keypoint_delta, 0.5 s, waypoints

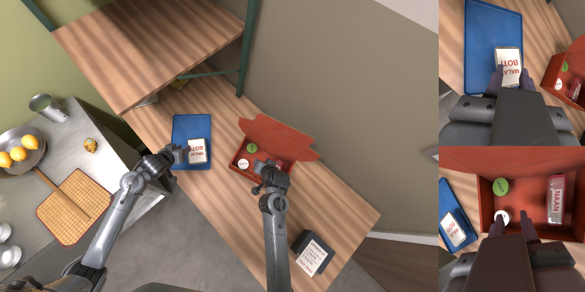R 181 796 224, -4 85 52, 91 25 -34, 34. L -158 769 287, 32 74 59, 95 -28 -16, 34. Base. Camera 929, 0 93 36, 100 0 0

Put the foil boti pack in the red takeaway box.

R369526583424476476424495510 L489547527504495502510513480
